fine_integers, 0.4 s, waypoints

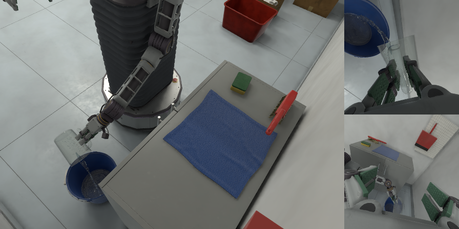R 488 -21 1082, 8 93 -37, 99 -3 14, 112. L 628 204 544, 68 -33 -66, 72 14 68, 20. Camera 805 794 1563, -47 -29 -83, -63 78 8
48774,-2099,108235,-14738,-15615,-11440,11191,62804,20420,54442,16283,16389,3406,2016

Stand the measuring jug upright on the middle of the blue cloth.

48765,-2088,108240,-14738,-15628,-11447,11194,63630,22147,55655,13359,18134,1714,0
